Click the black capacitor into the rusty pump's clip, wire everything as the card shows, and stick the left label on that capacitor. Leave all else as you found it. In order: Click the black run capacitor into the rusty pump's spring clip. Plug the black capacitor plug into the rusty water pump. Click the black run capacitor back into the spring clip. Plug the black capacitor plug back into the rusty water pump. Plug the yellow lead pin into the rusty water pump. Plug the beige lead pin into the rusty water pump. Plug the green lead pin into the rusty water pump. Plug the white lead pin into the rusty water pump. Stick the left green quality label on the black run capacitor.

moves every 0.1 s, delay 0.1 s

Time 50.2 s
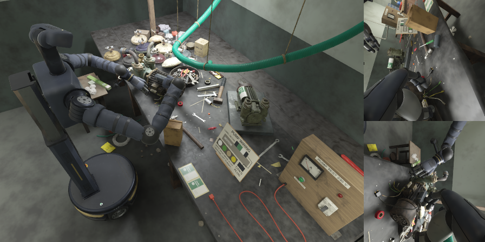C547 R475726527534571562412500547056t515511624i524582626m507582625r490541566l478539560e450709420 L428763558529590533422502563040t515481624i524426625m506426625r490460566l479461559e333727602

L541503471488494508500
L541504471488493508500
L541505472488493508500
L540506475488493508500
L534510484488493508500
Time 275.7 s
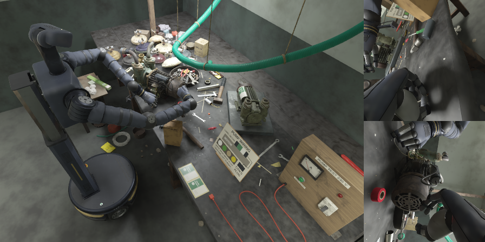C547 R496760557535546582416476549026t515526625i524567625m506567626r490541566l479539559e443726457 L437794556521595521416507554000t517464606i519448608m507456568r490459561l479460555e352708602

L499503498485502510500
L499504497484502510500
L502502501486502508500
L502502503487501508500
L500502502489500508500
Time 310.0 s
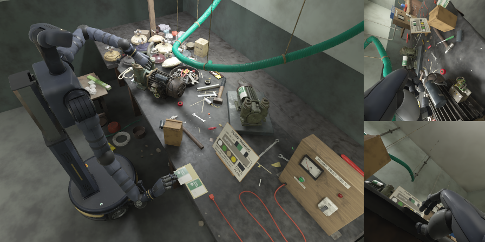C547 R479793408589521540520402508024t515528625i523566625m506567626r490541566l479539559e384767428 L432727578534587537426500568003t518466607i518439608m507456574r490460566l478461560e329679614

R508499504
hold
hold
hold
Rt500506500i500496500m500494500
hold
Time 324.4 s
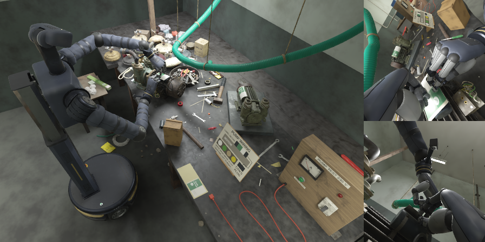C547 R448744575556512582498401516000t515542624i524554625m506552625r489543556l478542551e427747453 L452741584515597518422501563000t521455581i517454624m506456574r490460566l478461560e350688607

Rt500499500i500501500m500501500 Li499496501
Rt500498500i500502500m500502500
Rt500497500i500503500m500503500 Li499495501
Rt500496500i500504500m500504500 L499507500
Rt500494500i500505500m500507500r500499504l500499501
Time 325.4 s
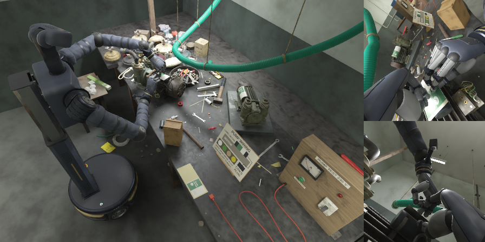C547 R448743575556512582498401516013t515533624i524561625m506561626r490540563l479540557e427747453 L452741584515597518422501563000t521456581i517453624m506456574r490460566l478461560e350688607

R501501500l500500502
R497501495i500501500r500500501 Li499494502
R493501490r500500501e502501489 Li499493502
R492500486l501500500
R493499483
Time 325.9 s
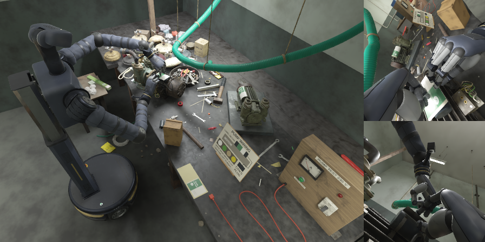C547 R445743571556512582498401516014t515532624i524562625m506561626r490540566l478539559e427748449 L451741584515597518422501563000t521455581i517453624m506456574r490460566l478461560e350688607

R493496473500500501500
R494492463499501502500
R500488457496504506500e500498456
R508484456494506509500e501494455 Li499493502
R511483456494507510500e501491457
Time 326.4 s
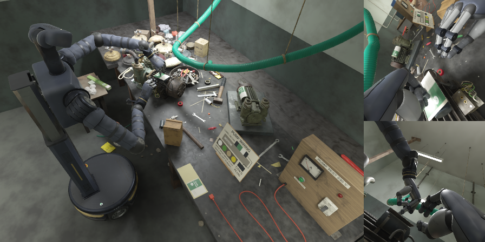C547 R444738551558522578507403522014t515532624i524562625m506561626r490540566l479539559e427747428 L451741584515597518422501563000t521455581i517453624m506456574r490460566l478461560e350688607

R512484456494507510500e502487460
R511485460494506509500
R509487466494505508500
R508490474496505507500 Li499492502
R507493481497504505500
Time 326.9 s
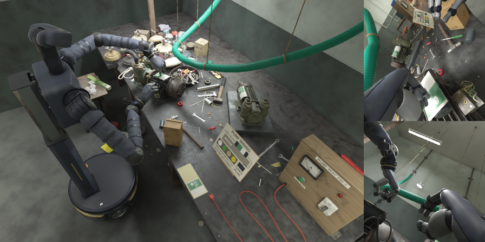C547 R449731530561540568526408530014t515532624i524562625m506561626r490540566l479539559e429740410 L451741584515597518422501563000t521455581i517453624m506456574r490460566l478461560e350688607

R504496490
R502499497
Li499491502
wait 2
Li498490503
hold
R502501501500500501500
R503501501
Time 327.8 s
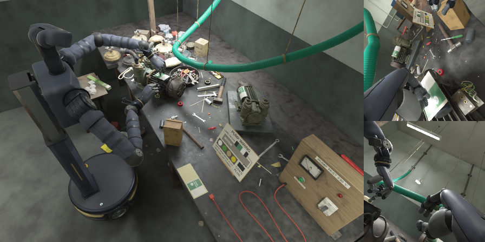C547 R450730527562542567528409531014t515532624i524562625m506561626r490540566l479539559e429738408 L451741584515597518422501562000t521456581i517452625m506456574r490460566l478461560e350688607

hold
hold
hold
L500502499
L500497498
L499495493
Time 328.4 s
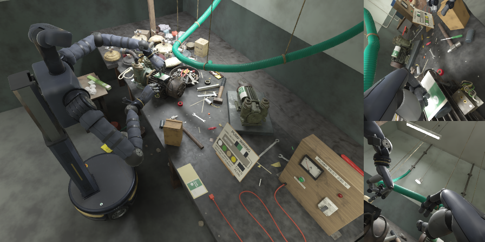C547 R450730527561542567529409531014t515532624i524562625m506561626r490540566l479539559e429738408 L451741584514597518422500563000t521455581i516448626m506456574r490460566l478461560e350688607

L496494488500500501500i500501500
L493495484i501506498
L493498483i501507498
L495500489
Li500503499
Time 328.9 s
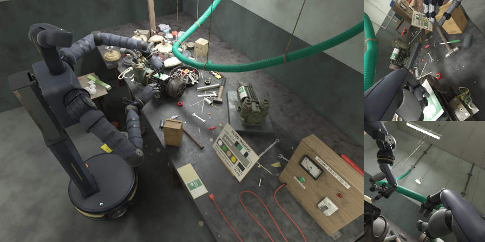C547 R450730527561542567529409531014t515532624i524562625m506561626r490540566l479539559e429738408 L449739577514597518422499563000t521455581i517451625m506456574r490460566l478461560e349686607

Li500501500
hold
hold
L500502499500501500500
L499504500
L499505500
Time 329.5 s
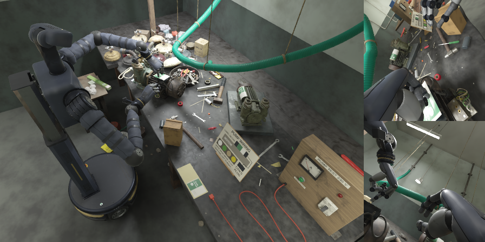C547 R450730527561542567529409531014t515532624i524562625m506561626r490540566l479539559e429738408 L448740577514598518422499563000t521455581i517452625m506456574r490460566l478461560e349686607

L499505499
L499505499
L499505499
L500505500
L500505500
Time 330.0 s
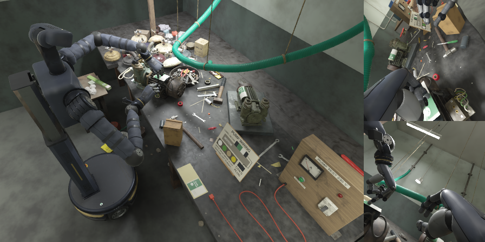C547 R450730527561542567529409531014t515532624i524562625m506561626r490540566l479539559e429738408 L448742576514598518423499563000t521455581i517452625m506456574r490460566l478461560e349688607

L500504500
L500503500
L500503500
L500502500
hold
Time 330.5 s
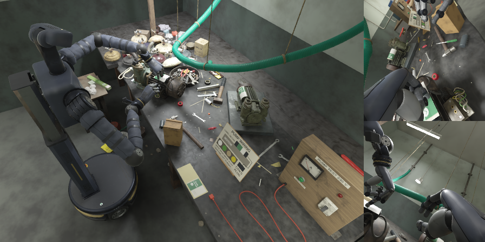C547 R450730527561542567529409531014t515532624i524562625m506561626r490540566l479539559e429738408 L448744576514598518423499563000t521455581i517452625m506456574r490460566l478461560e349689607

hold
L500497500499500499500
L501495501
L502495503
L503496505
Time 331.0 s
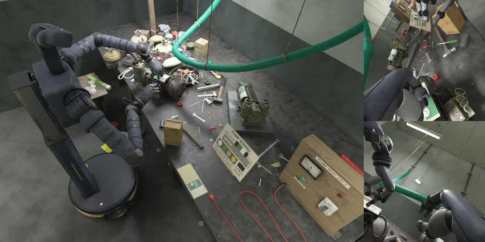C547 R450730527561542567529409531014t515532624i524562625m506561626r490540566l479539559e429738408 L448743577514598517423501563000t521455581i517452625m506456574r490460566l478461560e349688607

L503499505
L503502504
hold
L501501501
hold
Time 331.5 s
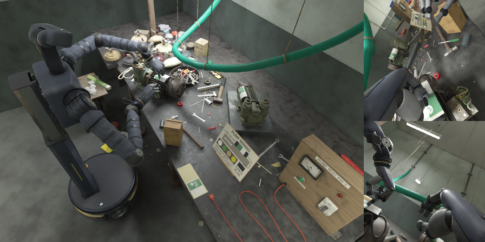C547 R450730527561542567529409531014t515532624i524562625m506561626r490540566l479539559e429738408 L450743579514598517423501563000t521455581i517453624m506456574r490460566l478461560e349689607

hold
hold
L499498501501499500500e501495500
L500493502e499491501
L504490507
L508490513
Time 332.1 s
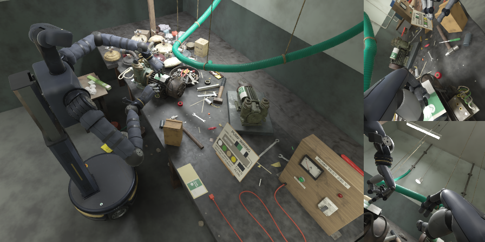C547 R450731527561542567529409531014t515532624i524562625m506561626r490540566l479539559e429738408 L450741580514597518422500563000t521455581i517452625m506456574r490460566l478461560e349687607

R500499500 L512493517
L512501519
L510506516
L507509511
L504508506
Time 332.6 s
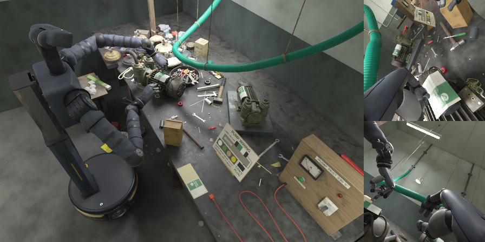C547 R450730527561542567529409531014t515532624i524562625m506561626r490540566l479539559e430738408 L456741589514597517422500563000t521455581i517452625m506456574r490460566l478461560e354689605

L502504502
L500503500
L499503500
L499503500
L500503500
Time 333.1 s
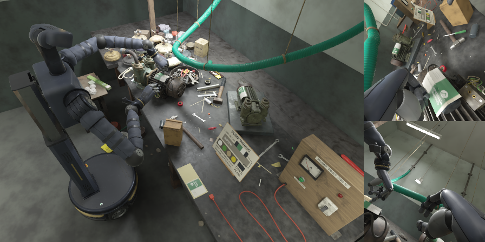C547 R450730527561542567529409531014t515532624i524562625m506561626r490540566l479539559e430738408 L456743589514597518422500563000t521455581i517452625m506456574r490460566l478461560e354691604

hold
L500500500
hold
hold
L499494498
L498489496
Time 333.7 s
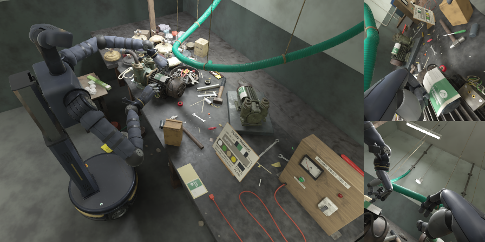C547 R450730527561542567529409531014t515532624i524562625m506561626r490540566l479539559e429738408 L456743589514597518422500563000t521455581i517452625m506456574r490460566l478461560e354690604

L495489491
L492493487e493490504
L493499489e494494503
L496503493
L498504497
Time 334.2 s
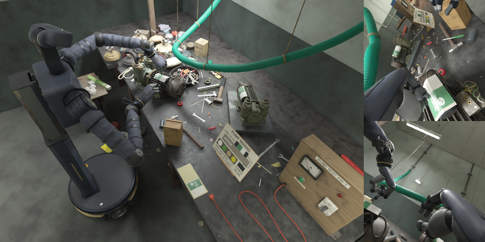C547 R450730527561542567529409531014t515532624i524562625m506561626r490540566l479539559e429738408 L453740584514597518422500563000t521455581i517452625m506456574r490460566l478461560e352688606

L499502499
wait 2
L500501500
L500503500
L500505499
L499506499
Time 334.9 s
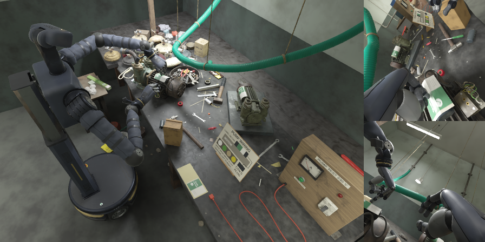C547 R450730527561542567529409531014t515532624i524562625m506561626r490540566l479539559e429738408 L453741584515597518422500563000t521455581i517453624m506456574r490460566l478461560e351688606

L499507499
hold
Li500498501
hold
hold
Li499497501
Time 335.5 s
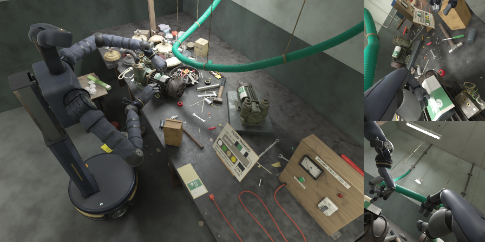C547 R450730527561542567529409531014t515532624i524562625m506561626r490540566l479539559e429738408 L453741584515597518422501562000t521456581i517454624m506456574r490460566l478461560e351688606

Li499496501
hold
hold
hold
Li499495502
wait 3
R501498491498501502500t500491500i500508500m500509499 L499500500i499495502
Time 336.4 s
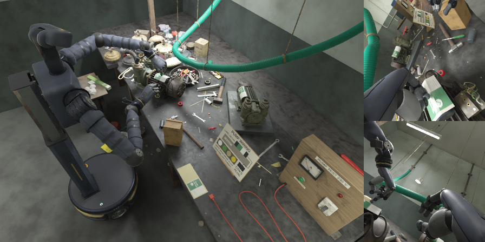C547 R450730527561542567529409531014t515532624i524562625m506561626r490540566l479539559e429738408 L453741584515597518422501562000t521455581i517453624m506456574r490460566l478461560e351688606

R500495482496501503500t500483500i500517500m500517499 L499492500
R500494479495501504500t500479500i500521500m500522500 L500482499
R500494479496502504500 L498475497501500500500i500501500
R499494479496502504500 L485474491503501497500i500502499
R499494479495502504500t500497500 L472476483506502495500e474482512
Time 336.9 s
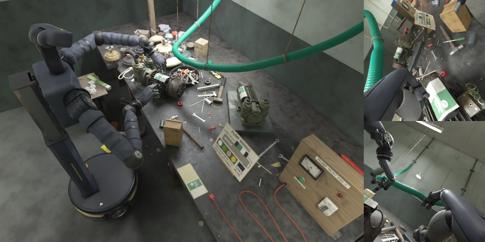C547 R450728516560552562536414537058t515511624i524584625m506584625r490540566l479539559e430729398 L451732582516597520422500563000t521455581i517451625m506456574r490460566l478461560e349684607

R499494481496501503500 L462480477508502493500e467479513
R499495483497501503500 L458484473509502492500
R500497490498501502500 L457487472509503493500
L458488473509503493500
L463490476509502494500
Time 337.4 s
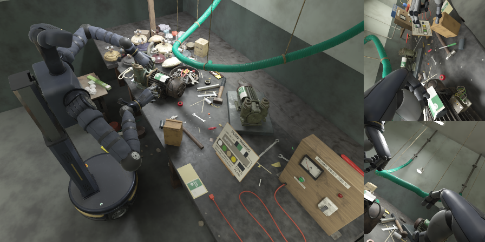C547 R450726509558557558540418540060t515509624i524584625m506585625r490540566l479539559e431723392 L429722568531589535425500566000t521455581i517452624m506456574r490460566l478461560e331676613

L468491479507502495500
L474493483505502496500
L481495488504501497500
L490497494
L497499498501500500500
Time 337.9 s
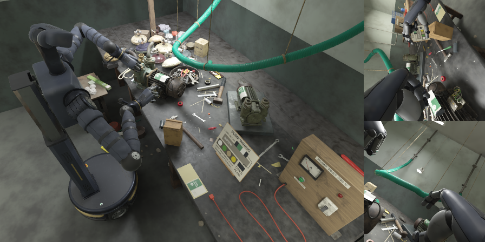C547 R450726509558557558540418540060t515509624i524584625m506585625r490540566l479539559e431723392 L417719561538582542427500568000t521455581i517452624m506456574r490460566l478461560e325675614

hold
L501501500
hold
hold
R499500499
R499499499
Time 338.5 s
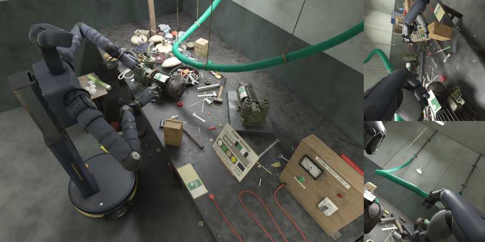C547 R450726509558557558540418540060t515509624i524584625m506585625r490540566l479539559e431723392 L417719561538582542427499568000t521455581i517452624m506456574r490460566l478461560e325675614

hold
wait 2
Lt500500502i500497501m500500501
Lt499502517i499483504m500499511r500501505l500500501
Lt497519538i500465504m499491532r499499525l501502514
Lt495543540i502455500m498463546r498473550l499490538
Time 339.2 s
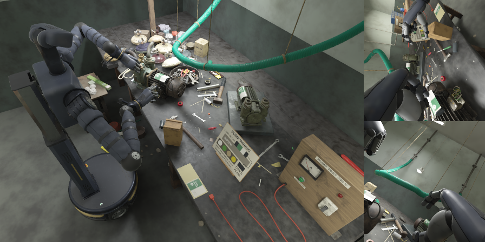C547 R450726509558557558540418540060t515509624i524584625m506585625r490540566l479539559e431723392 L417719561538582542427499568000t520458599i516435628m506456588r490462575l478463564e325675614

Lt495552524i504460496m498441537r498445549l494458546
Li504475496m499448518r498437527l493438528
Lt499518498m500474502r500464506l495446504
R499500500 Lt500507498m500490499r500483498l500476495
Lr500493499l501491496
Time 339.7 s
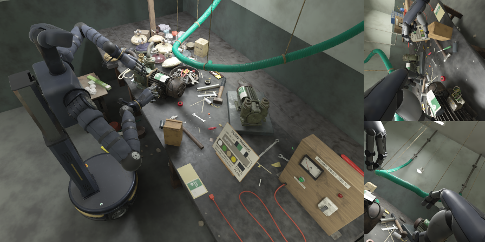C547 R450726509558557558540418540060t515509624i524584625m506585625r490540566l479539559e431723392 L417719561538582542427499568096t515510623i521395625m504396625r488399623l472400605e325675614

Lt500502500l500496498
hold
Ll500498499
hold
hold
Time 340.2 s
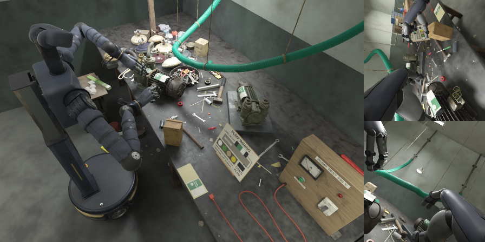C547 R450726509558557558540418540060t515509624i524584625m506585625r490540566l479539559e431723392 L417719561538582542427499568096t515512623i521395625m504394625r488394622l472396602e325675614

hold
hold
hold
hold
hold
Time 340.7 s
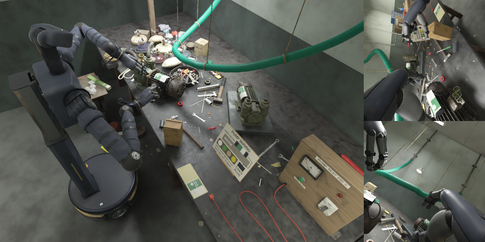C547 R450726509558557558540418540060t515509624i524584625m506585625r490540566l479539559e431723392 L417719561538582542427499568096t515512623i521395625m504394625r488394622l472396602e325675614

done
